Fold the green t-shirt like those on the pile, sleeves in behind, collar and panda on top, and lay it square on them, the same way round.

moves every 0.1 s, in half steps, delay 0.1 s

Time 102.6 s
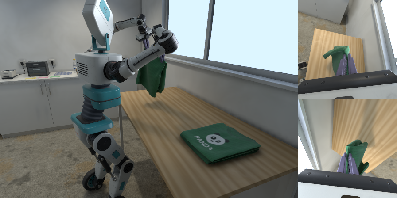C519 R527540581517580557422547458008e525504471 L498522614517580557578453542007e420484607

hold
R499500503 L498500501
R497498511499496498500 L492502509499498498500
R494498522500492496500e497488518 L485502518500494496500
R493498532499490494500 L478504522499490494500
R494496533499490494500 L476504523499488494500
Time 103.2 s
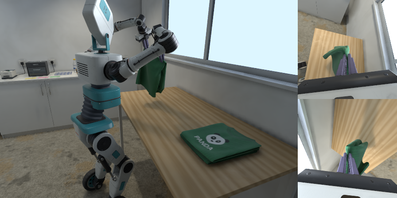C519 R526540584517580557424547456008e525503473 L497523616517580557576452544007e419484609

R492496534499488494500 L474506524499488494500
R492496539500486491500 L473508525499488494500
R490496543500486491500 L469508527498486492500
R488496544500486491500 L468508530498484492500
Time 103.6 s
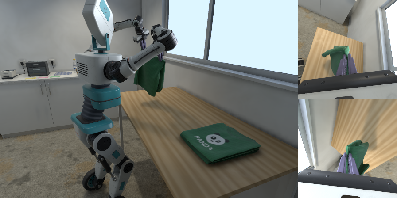C519 R525539592516580558431551448008e524501480 L491524621517580558569449551007e413484615

R487496546500484491500 L468508530500484491500e469496518
R487498549500482491500 L467510528500484491500
R486498552501482490500 L465510527500482491500
R484498553501482490500 L463512528501480490500
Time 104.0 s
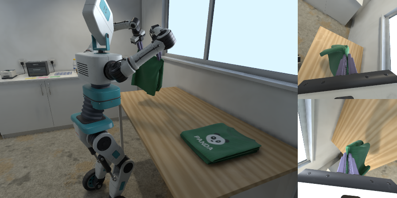C519 R522539602514580559441554440008e524500490 L484526627515579559559445559007e406484619

R482500554501480490500 L463512528502480492500
R481500555503480489500 L464512525502480492500
R482500557503480489500e490500543 L464512525502480492500
R480500558504480491500 L461512525502478492500
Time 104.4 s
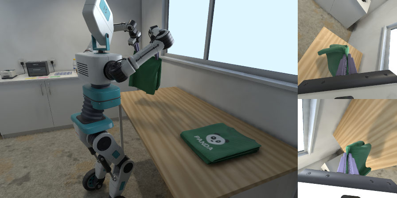C519 R518539614511578561455559433008e522501500 L476529633512578562545440566007e400485624

R477500557504478491500 L463512524502478492500e474498508
R476502555504478491500 L465514523502478492500e475498505
R476502555505478493500 L465514520504478491500
R476504555505478493500 L465514520505478493500
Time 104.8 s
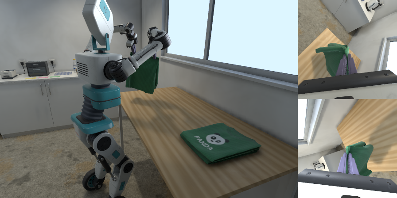C519 R513539626506576564471563428008e520502510 L468532638507576565530436571007e395485626

R475504553507478492500 L467514519503478494500
R472504553507478492500 L466514517503478494500e484492496
R471506551506480494500 L467514514506478494500e484484484
R470506549506480494500 L468516513506478494500e489488488
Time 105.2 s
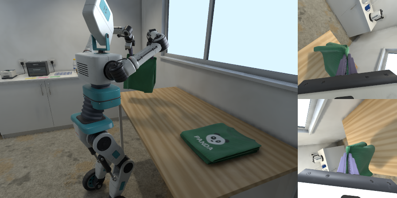C519 R507540638499574568487567427008e518506520 L460535643500574568514433573007e391485626

R472508548506480494500 L470518512504478495500
R473508545507480496500 L470516512504480495500
R474510543505480497500 L472516511504480495500
R473508541504482495500 L475516509504480495500
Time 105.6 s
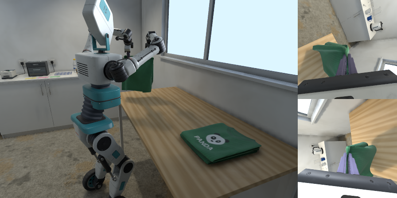C519 R500542649491571570501570429008e514511529 L453539645492571570500430571007e389484625

R471510537505484497500 L477516508503482498500
R473508534505484497500 L477516508503482498500
R477508532505484497500 L480514505503484498500
R476508530505486497500 L480514505503484498500
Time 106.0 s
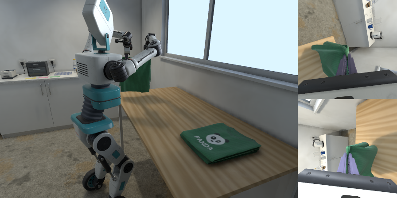C519 R494544657484570570512572431008e510516537 L448543647484569570488428568007e389484626

R476510527506486499500 L482512505503486498500
R480508525504488500500 L484510504503488498500
R482506522503490498500 L486510503504488500500
R483506519503490498500 L488510502503488501500
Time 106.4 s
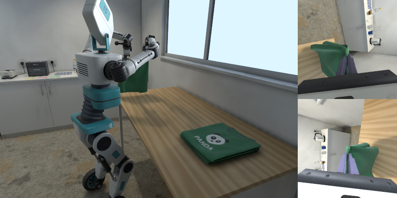C519 R489546663477567570520574436008e505520543 L444545648478568570480426565007e390485626

R490502510 L494506501
R498500504
hold
hold
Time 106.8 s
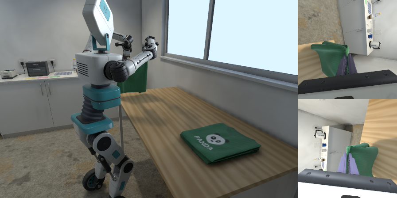C519 R487547665474567570523575438008e502521546 L443547649474567570477426563007e391485627

hold
hold
hold
hold
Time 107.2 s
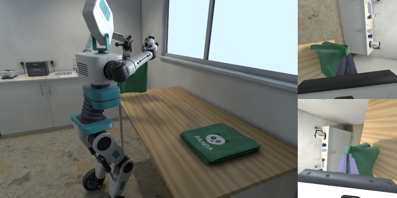C519 R487547665474567570523575438008e502521546 L443547649474567570477426563007e391485627

hold
hold
hold
hold
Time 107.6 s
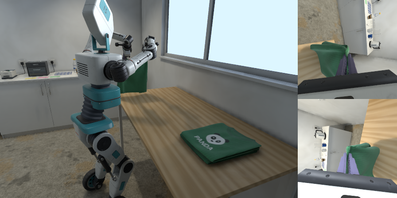C519 R487547665474567570523575438008e502521546 L443547649474567570477426563007e391485627

hold
hold
hold
hold
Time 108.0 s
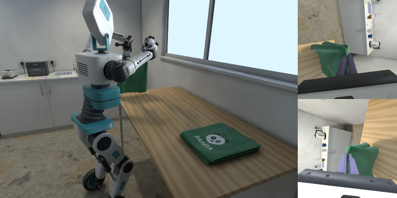C519 R487547665474567570523575438008e502521546 L443547649474567570477426563007e391485627

hold
hold
hold
hold
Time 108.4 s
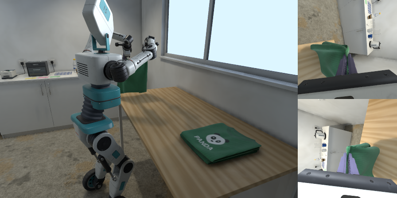C519 R487547665474567570523575438008e502521546 L443547649474567570477426563007e391485627

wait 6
R502506492 L502506492
R506514483497500499500 L506512483499500498500e511494491
R509518476 L508516477
R508518474 L507518475499498498500
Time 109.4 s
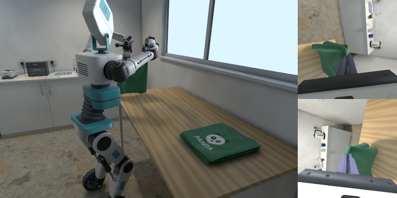C519 R488549663475567569523574437008e505522544 L444549647475567570477426563007e392485626

R508520474 L510520473497498499500
R510520473497498499500 L511520471497500499500
R512520468 L510520469496500498500
R511520466497500499500 L509522467496500498500
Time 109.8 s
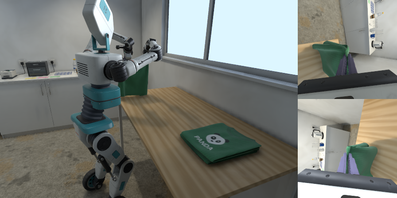C519 R490553657475568568524573436008e512523538 L446553640475568568476427564007e397484624

R511522464497500499500 L511522464495500499500
R515524462497500499500 L515524462495500499500
R516524459497500499500e528498461 L516524459495500499500
R515522454 L515522454492500498500
